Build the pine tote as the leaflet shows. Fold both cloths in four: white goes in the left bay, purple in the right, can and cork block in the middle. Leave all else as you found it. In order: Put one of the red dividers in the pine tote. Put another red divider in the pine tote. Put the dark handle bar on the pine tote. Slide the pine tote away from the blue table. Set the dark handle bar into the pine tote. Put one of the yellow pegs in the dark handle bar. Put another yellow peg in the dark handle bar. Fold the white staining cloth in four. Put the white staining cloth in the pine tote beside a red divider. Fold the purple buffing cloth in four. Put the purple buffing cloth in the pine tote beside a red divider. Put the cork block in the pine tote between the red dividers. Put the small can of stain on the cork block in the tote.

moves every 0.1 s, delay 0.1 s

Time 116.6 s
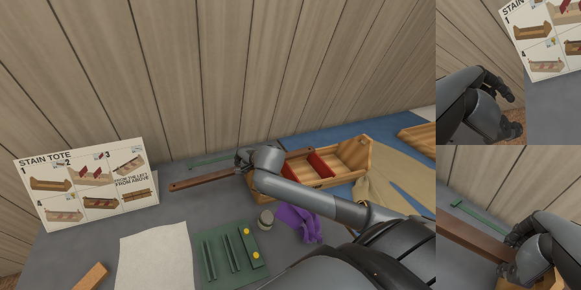C545 R522638359489599507477490597022t516527623i525565625m506565625r486542556e606595277 L358626270500600500566500425021t517479624i526428625m506456575r487460567e401586165 E475544

Rt500499500i500501500m500501500
hold
Rt500499500i500502500m500502500
Rt500499500i500502500m500502500
Rt500496500i501506500m500505500r500499502
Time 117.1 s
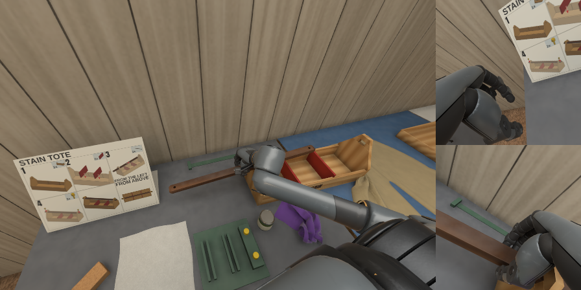C545 R522638359489599508477490597028t516523624i525567625m506568625r486542556e606595277 L357626270500600500566500425021t517479624i526428625m506456575r487460567e401586165 E475544

Rt501491500i501510500m500510500r500499505
Rt501491500i501510500m500510500r500499505
Rr500499506
Rt500498500r500499505
Rr500499504
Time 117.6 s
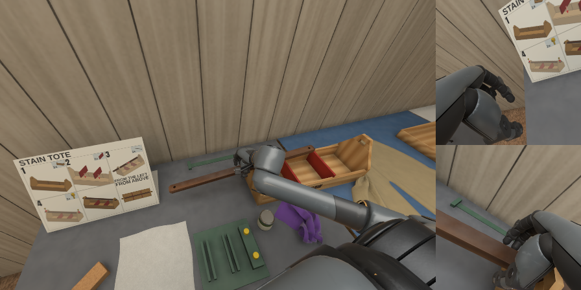C545 R522638359489599507477490597048t517514624i526579625m506579625r487540564e606595277 L357626270500600500566500425021t517479624i526428625m506456575r487460567e401586165 E475544

R500497500
R499482500r500500501
R499466500
R502460500
R509462502500501500500
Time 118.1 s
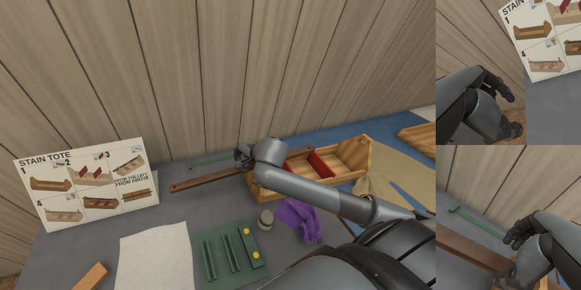C545 R522626359489599508477490597048t517514624i526579625m506579625r487540566e608591279 L357626270500600500566500425021t517479624i526428625m506456575r487460567e401586165 E475544

R526474507499504500500
R541488510498505500500
R549496512498505501500e514486478
R549499512498506501500e512489478
R542506510499505500500
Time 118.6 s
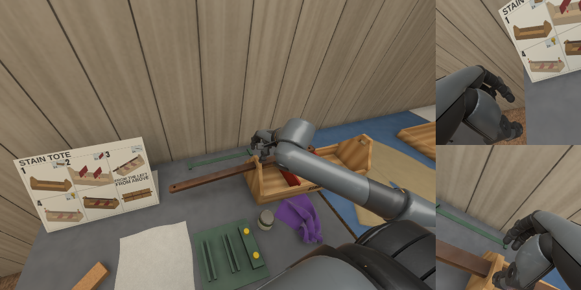C545 R543618364488599506485492599048t517514624i526579625m506579625r487540566e614584271 L357626270500600500566500425021t517479624i526428625m506456575r487460567e400586165 E475544

R532511508
R518509505500501500500
R506503502
hold
hold
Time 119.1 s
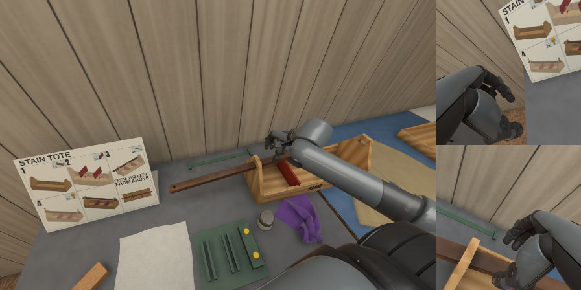C545 R552622367488599506488493599048t517514624i526579625m506579625r487540566e615584267 L357626270500600500566500425021t517479624i526428625m506456575r487460567e401586165 E475544

hold
R496511499498498500500
R493522499496496501500
R492527500496495501500
R492526500497495501500
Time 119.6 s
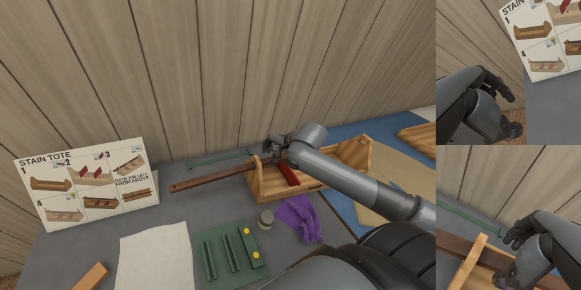C545 R549629366487599501483497598048t517514624i526579625m506579625r487540566e614585269 L357626270500600500566500425021t517479624i526428625m506456575r487460567e401586165 E475544

R491522498497496501500
R489516497498497501500
R487509497
R486503497
R483501496
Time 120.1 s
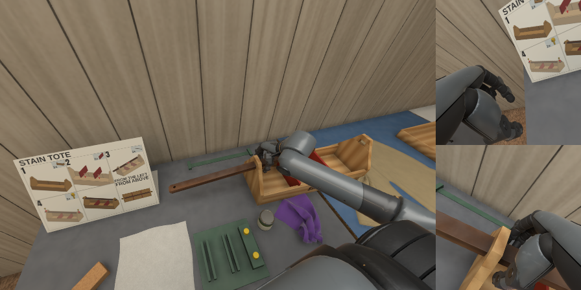C545 R543637365487599498479499598048t517514624i526579625m506579625r487540566e612588271 L357626270500600500566500425021t517479624i526428625m506456575r487460567e401586165 E475544

R477500494
R468500492
R461500491i500502500e490510514 L497501499
R458500490 L495502498
R459500490 L496502498
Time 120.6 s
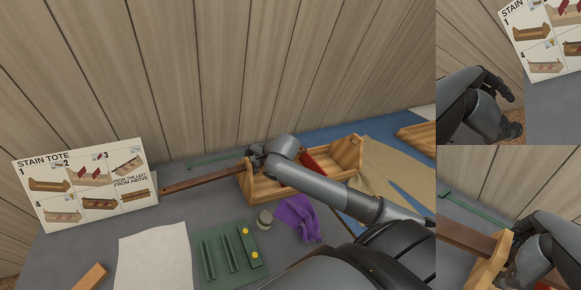C545 R529637362487599498480499598048t517514624i526578625m506579625r487540566e607593276 L357626269500600500566500425021t517479624i526428625m506456575r487460567e400586165 E475544

R461500491i500503500
R462500490
R462500490 L499501501
R462500490i500503500
R462500490
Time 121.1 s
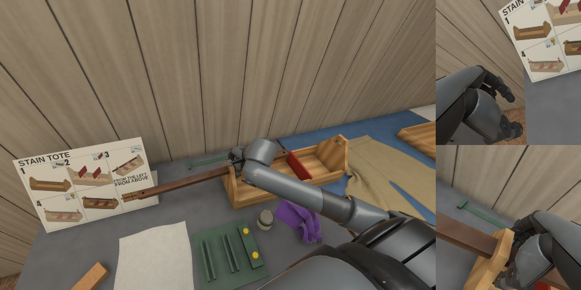C545 R512637358487599498480500598048t517514624i526579625m506579625r487540566e598601283 L357626269500600500566500425021t517479624i526428625m506456575r487460567e400586165 E475544

R462500490 L498501501
R462500490i500503500
R462500490
R462500490
R461500490
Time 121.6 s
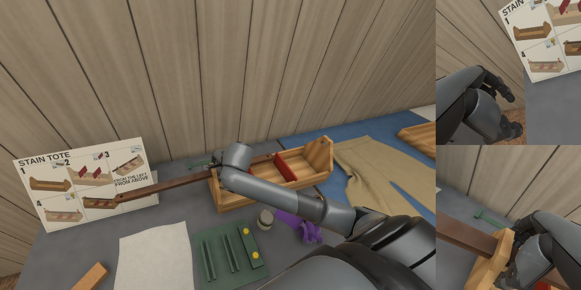C545 R496637354487599498480500598049t516514624i527580624m506579625r487540566e586607289 L357626270500600500566500425021t517479624i526428625m506456575r487460567e400586165 E475544

R461500490e475507513
R463500490
R468500492i500501501
R475500494t501500500
R486499496
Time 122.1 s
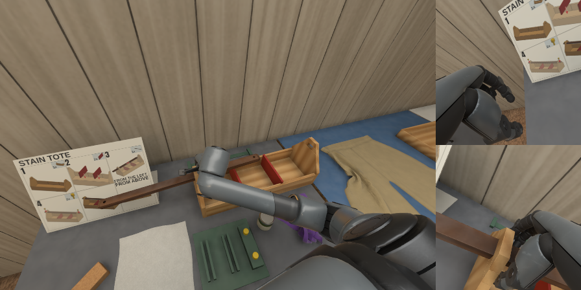C545 R481637350487599497480500598049t516514624i527580625m506579625r487540566e575611294 L357626270500600500566500425021t517479624i526428625m506456575r487460567e400586165 E475544

R495499498t502501500i500501500
R498499499
hold
Ri500500499
hold
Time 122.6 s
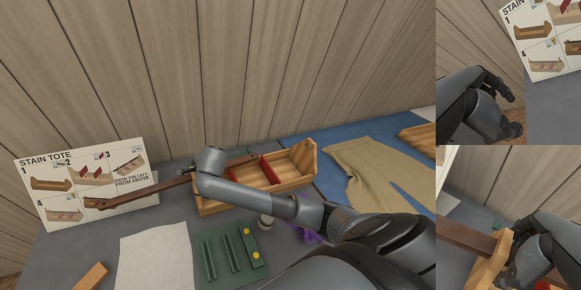C545 R481637350487599497479500598048t517515624i527580625m506579625r487540566e575611294 L357626270500600500566500425021t517479624i526428625m506456575r487460567e400586165 E475544

hold
R500499500
Rt500500499i500499500 L500500500
Rt499500500i500499501
R499500500 L500500500
